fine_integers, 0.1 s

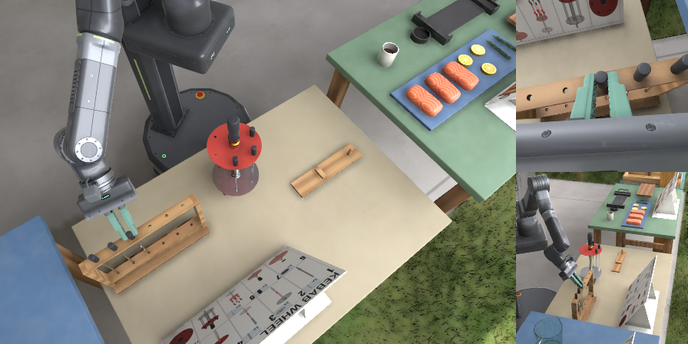R 253 -695 224, 52 -42 -74, -63 -78 0, 13. Base. Camera 587 -812 1000, -13 43 -89, 93 36 3
25256,-69504,22428,25715,-9127,9884,1259,0,0,0

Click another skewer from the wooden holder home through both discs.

25341,-69568,23439,25713,-9113,9881,0,-10,-17,0
